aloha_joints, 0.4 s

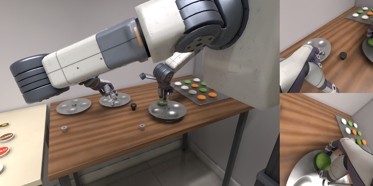R joints 80 2 -119 91 -126 89 -38, 489 5 54, 0 0 -100, 75 -66 0, 46, tips 15 16 124, 24 77 126, 6 78 125, -10 41 61, -21 40 55. L joints 51 60 -69 87 107 -41 -13, 549 255 103, -21 -40 -89, -89 47 0, 72, tips 15 12 123, 15 -106 124, 6 -43 74, -10 -41 66, -21 -39 59. Torso joints 773. Base. Camera -208 463 484, 83 -38 -42, -43 -90 -3
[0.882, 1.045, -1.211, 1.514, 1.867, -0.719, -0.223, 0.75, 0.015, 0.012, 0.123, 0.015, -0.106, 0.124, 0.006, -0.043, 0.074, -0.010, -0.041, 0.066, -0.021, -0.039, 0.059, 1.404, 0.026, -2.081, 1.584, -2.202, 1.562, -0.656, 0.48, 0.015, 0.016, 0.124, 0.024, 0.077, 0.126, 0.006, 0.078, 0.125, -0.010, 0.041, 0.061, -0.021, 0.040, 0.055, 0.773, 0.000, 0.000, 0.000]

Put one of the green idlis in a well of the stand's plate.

[0.882, 1.045, -1.210, 1.515, 1.867, -0.718, -0.223, 0.75, 0.015, 0.012, 0.123, 0.015, -0.105, 0.124, 0.006, -0.044, 0.075, -0.010, -0.041, 0.066, -0.021, -0.039, 0.060, 1.406, 0.028, -2.081, 1.587, -2.201, 1.563, -0.656, 0.53, 0.015, 0.013, 0.124, 0.024, 0.080, 0.126, 0.006, 0.081, 0.125, -0.010, 0.040, 0.061, -0.021, 0.040, 0.056, 0.773, 0.000, 0.000, 0.000]
